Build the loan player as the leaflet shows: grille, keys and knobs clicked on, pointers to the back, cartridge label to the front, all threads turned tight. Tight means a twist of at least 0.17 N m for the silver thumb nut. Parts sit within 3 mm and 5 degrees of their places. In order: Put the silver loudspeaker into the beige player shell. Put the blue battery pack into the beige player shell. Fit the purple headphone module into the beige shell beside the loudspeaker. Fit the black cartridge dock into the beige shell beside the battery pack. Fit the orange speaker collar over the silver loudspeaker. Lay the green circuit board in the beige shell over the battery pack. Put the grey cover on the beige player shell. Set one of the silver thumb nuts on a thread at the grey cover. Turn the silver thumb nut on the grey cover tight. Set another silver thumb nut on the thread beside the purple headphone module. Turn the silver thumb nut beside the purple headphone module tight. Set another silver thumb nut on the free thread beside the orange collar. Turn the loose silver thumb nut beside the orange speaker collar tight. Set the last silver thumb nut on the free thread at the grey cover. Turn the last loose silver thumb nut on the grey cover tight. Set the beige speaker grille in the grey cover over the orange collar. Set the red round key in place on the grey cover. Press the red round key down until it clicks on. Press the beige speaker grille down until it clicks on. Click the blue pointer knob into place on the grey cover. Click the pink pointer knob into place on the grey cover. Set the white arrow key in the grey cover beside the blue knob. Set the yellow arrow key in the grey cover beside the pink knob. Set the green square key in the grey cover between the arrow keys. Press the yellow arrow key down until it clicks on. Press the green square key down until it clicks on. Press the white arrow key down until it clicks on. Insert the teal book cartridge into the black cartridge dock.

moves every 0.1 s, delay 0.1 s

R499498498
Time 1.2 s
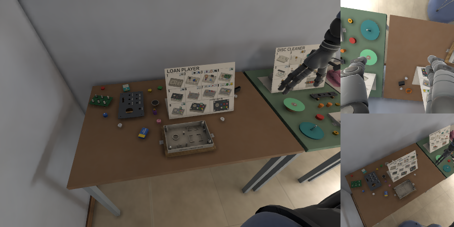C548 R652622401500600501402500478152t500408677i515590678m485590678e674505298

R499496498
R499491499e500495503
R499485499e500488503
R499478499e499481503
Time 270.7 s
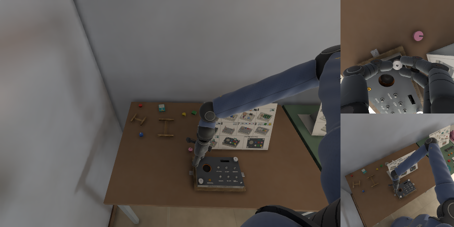C548 R538716360499600502547499588015t500478659i515516660m485516661e630570362

R499499498500543500500t500505498i500498498m500496498
R499499498500549500500t500511494i500494496m500490495
R500499498500550500500t500517491i500490493m500485492e507508494
R500498498500550500500t500517491i500488493m500484491
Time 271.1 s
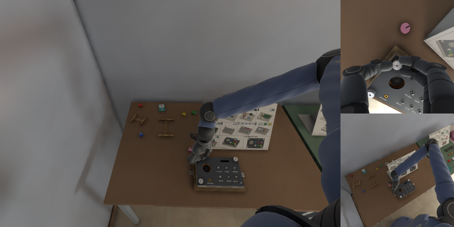C548 R538716360499600502588500548013t500479658i515513660m485516661e632573360

R499498498500550500500t500517491i500487492m500483491
R499499498500550500500e509509493
R499499498500551500500i500486492m500482490
R499499498500551500500e505507495
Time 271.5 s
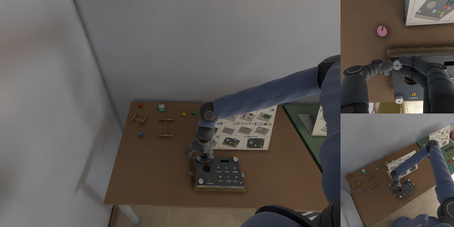C548 R538716360499600502599501486012t500480658i515513660m485516661e633576358

R499499498501550500500
R499499498501550500500
R499499498500550500500e507507494
R499499498500550501500
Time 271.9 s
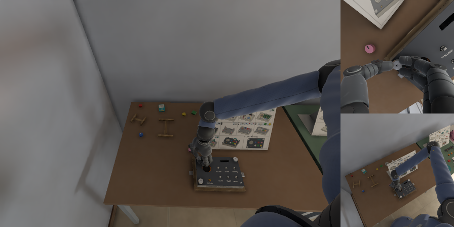C548 R538716360499600502564502423012t500480658i515513660m485516661e635580356

R498499499500550500500
R498499499500550500500e504507495
R498499499501550500500
R499499499501551500500
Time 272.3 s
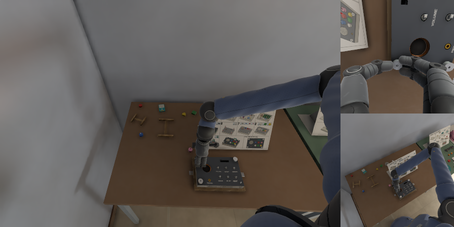C548 R537716360499600501486501401012t500480658i515513661m485516661e636583355

R499499499500551500500e504507495
R499499499500550500500
R499499499500550500500e503505496
R500499499500550500500
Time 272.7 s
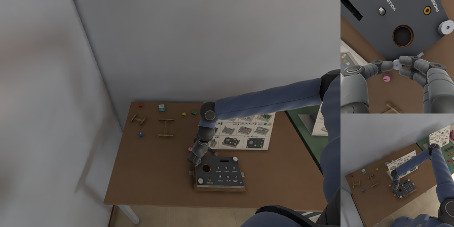C548 R537716360499600502429500430012t500480658i515513661m485516661e638586353

R500499499500550500500
R500499499500550500500e503506495
R500499499500551500500
R500499499500551500500
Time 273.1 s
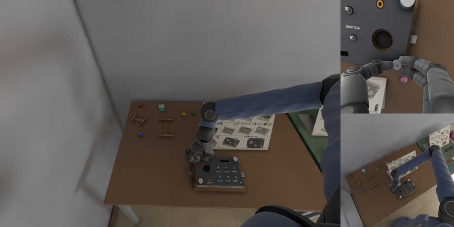C548 R538716360499600502400499495012t500480658i515513661m485516661e639588351

R500499498500550499500e502505497
R499499498500544499500
R499499499500536500500
R500499499500528500500
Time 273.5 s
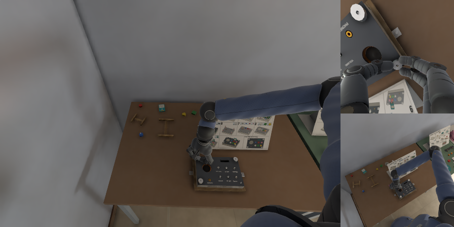C548 R537716360499600502427498568012t500480658i515512661m485516661e639591350

R500499498500522500500
R500499498500515500500
Rt500516491m500480488
hold
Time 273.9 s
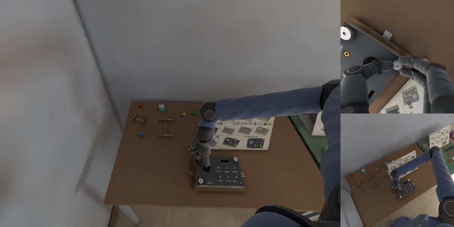C548 R537716360499600502453498588011t500480658i515511661m485517662e640592349

hold
R500499499500510500500e502498499
R500499499500520500500
R501499499500525500500
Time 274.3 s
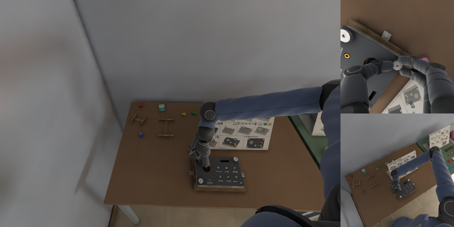C548 R537716360499600502455498589011t500480658i515511660m485517662e640592349

R501499498500524500500i500492494m500479487
R502500498500515500500i500495497
hold
hold
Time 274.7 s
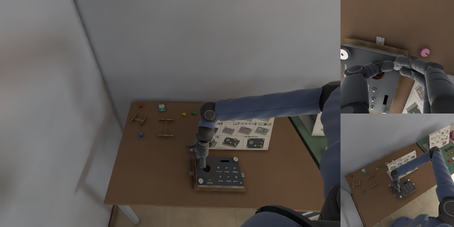C548 R537716360499600502488498599007t500481658i515505656m485517662e640593349

R501500499500497500500t500511494i500498499m500483490
R501500499500491500500t500504498i500499500m500494497
R501500499499476500500t500499500i500501500m500501500e502495501
R501500499499460500500t500498500i500502500m500502500
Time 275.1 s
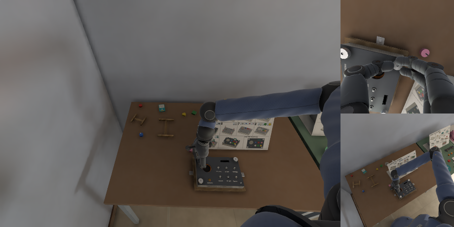C548 R537716360499600503485497599007t500481658i515505657m485517662e640593349

R501500500500451500500t500496500i500503500m500504500
R501500500500450500500t500496500i500504500m500505500e501494501
R501500500500450500500t500494501i500512502m500504499
R501500499500449500500i500514503m500502499e500491503
